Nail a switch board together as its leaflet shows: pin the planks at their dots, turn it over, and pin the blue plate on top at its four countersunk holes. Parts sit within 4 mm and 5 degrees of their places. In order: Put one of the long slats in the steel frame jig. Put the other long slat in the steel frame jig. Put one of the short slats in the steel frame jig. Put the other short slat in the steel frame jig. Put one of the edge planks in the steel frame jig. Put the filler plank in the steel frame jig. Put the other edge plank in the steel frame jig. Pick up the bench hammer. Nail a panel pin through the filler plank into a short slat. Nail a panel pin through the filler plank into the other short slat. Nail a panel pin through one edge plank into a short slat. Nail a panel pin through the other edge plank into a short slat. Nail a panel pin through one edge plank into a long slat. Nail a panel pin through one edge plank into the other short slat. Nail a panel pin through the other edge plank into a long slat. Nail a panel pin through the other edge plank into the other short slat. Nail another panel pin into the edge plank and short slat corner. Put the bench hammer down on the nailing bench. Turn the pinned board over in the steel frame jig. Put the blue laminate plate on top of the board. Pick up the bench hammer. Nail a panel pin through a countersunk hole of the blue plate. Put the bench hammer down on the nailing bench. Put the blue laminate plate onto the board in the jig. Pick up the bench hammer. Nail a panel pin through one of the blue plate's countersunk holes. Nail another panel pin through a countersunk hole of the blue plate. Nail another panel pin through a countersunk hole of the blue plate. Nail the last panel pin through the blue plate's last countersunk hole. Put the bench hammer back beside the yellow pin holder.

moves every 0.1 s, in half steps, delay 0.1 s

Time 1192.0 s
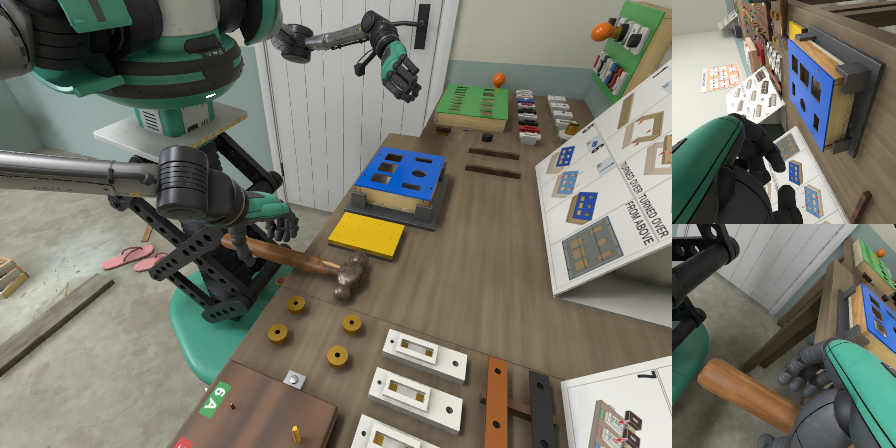C539 R465593352503600504544495590052t515513624i521580626m504580626r487580622l472582609e381518306 L544562439572557461548499588005t518468606i518438608m507457574r490460566l478461559e468548538

hold
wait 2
Rt500505500i500495500m500495500r500495500l500494500
Rt500511500i500489500m500489500r500489500l500488500
Rt500512500i500488500m500488500r500488500l500487500
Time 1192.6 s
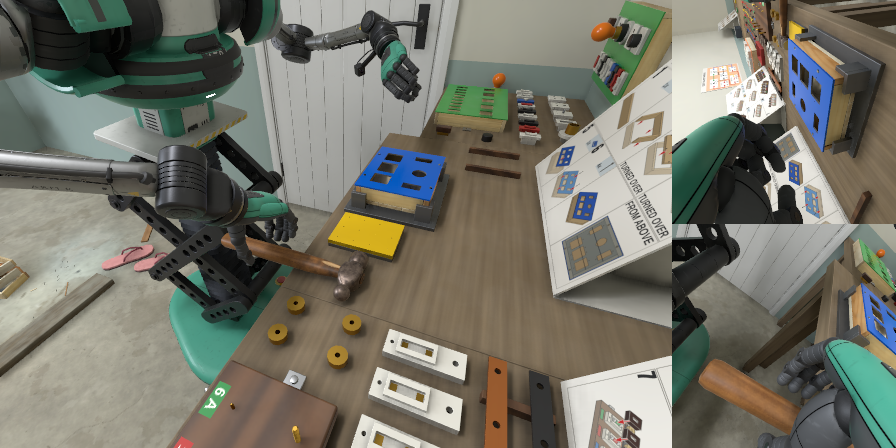C539 R465593352503600504544495590047t515516624i521577626m504577626r487578622l472579609e380518306 L544562439572557461548499588005t518468606i518438608m507457574r490460566l478461559e468548538

Rt500511500i500487500m500487500r500487500l500489500
Rt500509500i500494500m500494500r500494500l500495500
Rt500504500i500495500m500495500r500495500l500496500
Rt500504499i500497499m500499499r500498499l500495500
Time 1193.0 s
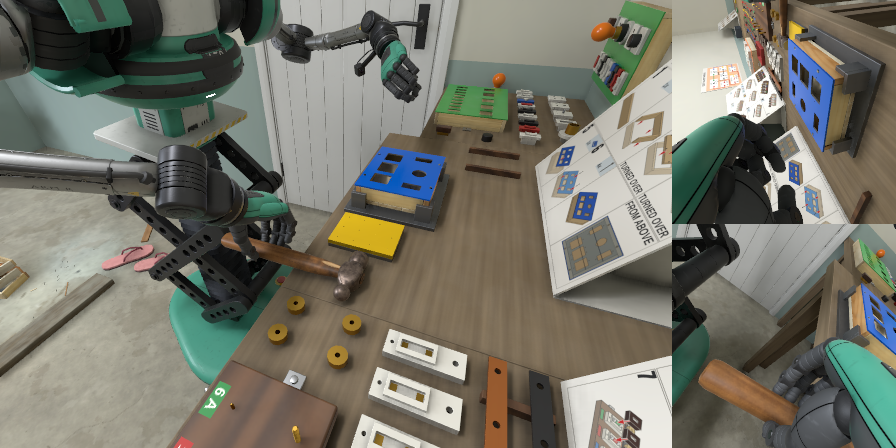C539 R465593352503600504544495590025t515526625i521565626m504566626r487565622l472566609e380518306 L544562439572557461548499588005t518468606i518438608m507457574r490460566l478461559e468548538

Rt501509497i500495498m500497498
Rt501515496i500493498m500496498r500497499
Rr500498499
Rt501515496i500492498m500495499l500498500
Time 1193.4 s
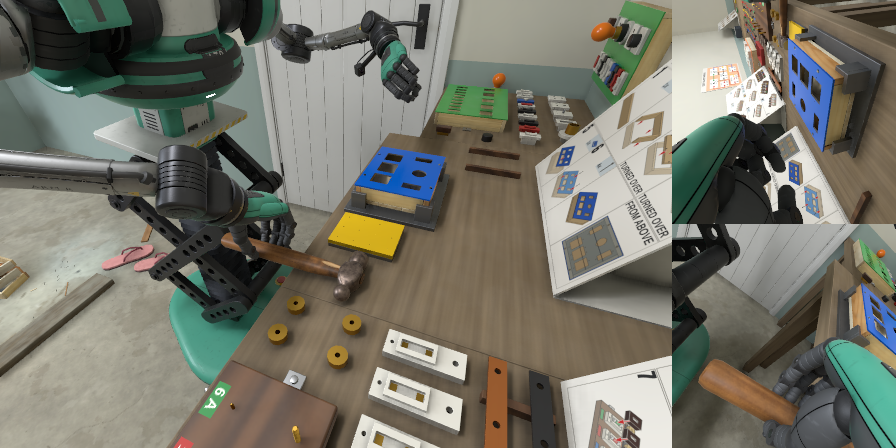C539 R465593352503600504544495590023t515526624i521564626m504565625r487564622l472562609e380518306 L544562439572557461548499588005t518468606i518438608m507457574r490460566l478461559e468548538

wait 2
R520494494502500501500
R544492484
R570492474
R582496466500498500500
